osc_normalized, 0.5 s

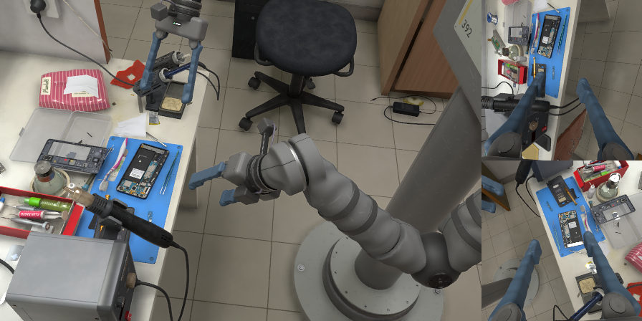R 664 -127 198, 28 55 -79, 89 -46 -1, 81. L 585 103 153, 49 -37 -79, -79 21 -58, 60. Camera 642 621 961, -12 -58 -80, -99 12 6

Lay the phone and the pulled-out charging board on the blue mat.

[0.000, 0.000, 0.000, 0.000, 0.000, 0.000, -0.31, 0.000, 0.000, 0.000, 0.000, 0.000, 0.000, 0.03]
